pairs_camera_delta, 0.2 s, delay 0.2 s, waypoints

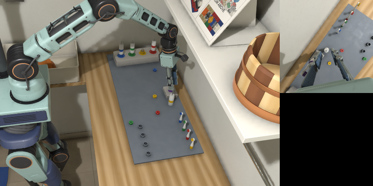R 159 -46 1483, 14 79 60, -44 59 -68, 37. Base. Camera 1132, 6 -72 -69

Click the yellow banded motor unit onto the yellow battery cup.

position x=+3 y=+12 z=+11 rotation rx=+0.1 ry=+0.8 rz=-0.2 | base forward=-1 left=+0 turn_left=+0.0
